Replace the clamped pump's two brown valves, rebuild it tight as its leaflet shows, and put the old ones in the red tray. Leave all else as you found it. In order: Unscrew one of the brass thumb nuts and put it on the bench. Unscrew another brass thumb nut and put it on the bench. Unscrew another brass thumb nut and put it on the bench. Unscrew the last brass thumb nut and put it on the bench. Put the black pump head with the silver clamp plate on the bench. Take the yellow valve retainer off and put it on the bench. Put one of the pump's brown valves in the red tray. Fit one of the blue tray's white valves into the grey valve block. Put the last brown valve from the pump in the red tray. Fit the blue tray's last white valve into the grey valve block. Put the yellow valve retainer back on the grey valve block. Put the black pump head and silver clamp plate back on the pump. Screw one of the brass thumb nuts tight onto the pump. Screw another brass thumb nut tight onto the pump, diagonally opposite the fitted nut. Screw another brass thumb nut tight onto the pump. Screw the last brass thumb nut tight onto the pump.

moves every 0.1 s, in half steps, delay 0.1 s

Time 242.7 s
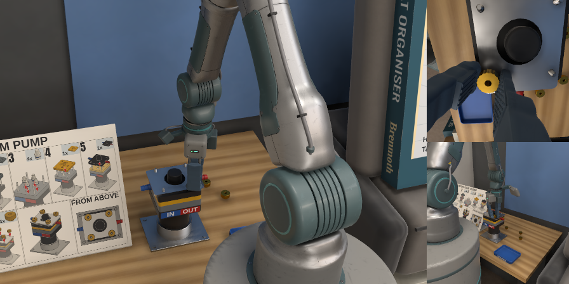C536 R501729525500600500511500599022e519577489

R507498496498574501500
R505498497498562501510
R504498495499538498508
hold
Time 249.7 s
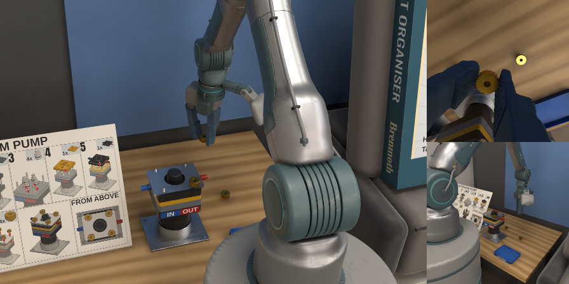C536 R507728566500600501592500462023e525590505

R426462407498442501500
R420486401498448501500
R423496402498452501500
R433504414498458501500
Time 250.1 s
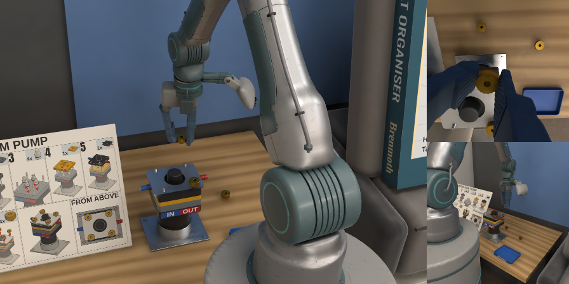C536 R492718547500600501600500504023e518579491

R449506431498466501500
R469514458498476501500
R487520480498484501500
R498526494
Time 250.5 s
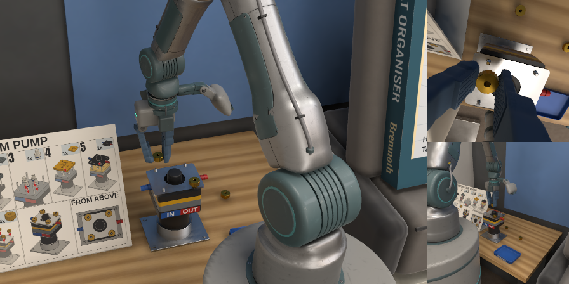C536 R481720533501600500595499530023e512578485

R502524499501498502500
R502512499
R502502496
hold
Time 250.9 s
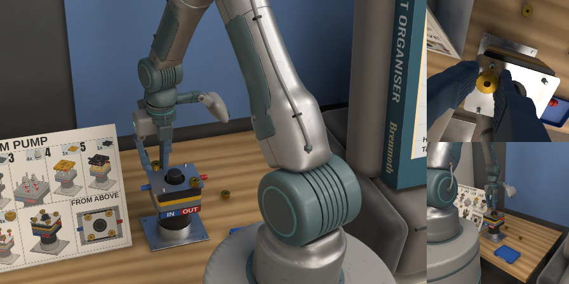C536 R480725532500600500594500533023e510580488

hold
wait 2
R503498501
hold
hold
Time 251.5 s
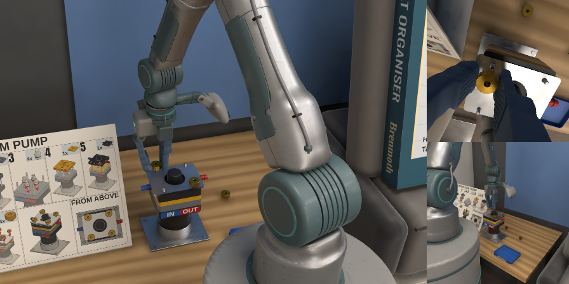C536 R480725532500600500594500533023e510580488

hold
R503498501
R502498506
R501498509
R499498510
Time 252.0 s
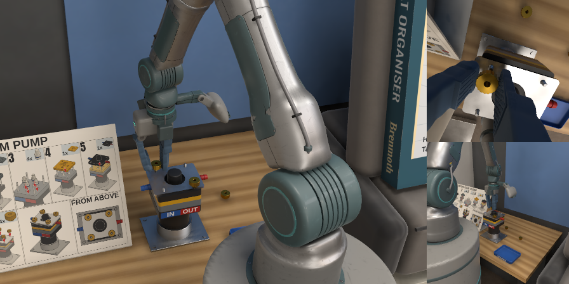C536 R480725533500600500594500533023e510581488

R498500508
R500504504
R503506501
R502508499
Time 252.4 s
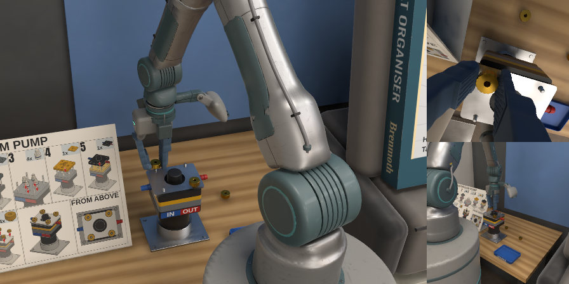C536 R480726535500600500594500533023e509582489

R501508497
R502508499
R503508498
R502498499
